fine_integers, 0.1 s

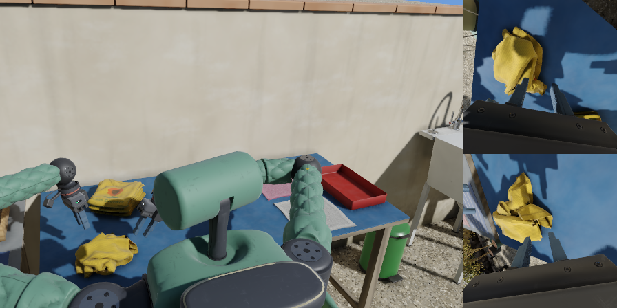R 615 69 889, -3 54 -84, 17 -83 -53, 34. L 693 256 916, -11 -22 -97, 93 33 -18, 44. Base. Camera -552 253 1736, 83 -37 -41, -38 -92 5
61469,6929,88937,-25624,-2290,-279,3423,69330,25603,91590,17633,25338,-3799,4447,0,0,0

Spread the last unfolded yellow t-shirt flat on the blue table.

61405,6948,89015,-25774,-4257,-624,3423,68477,26777,91608,17974,24960,-3722,4447,7,-5,-4
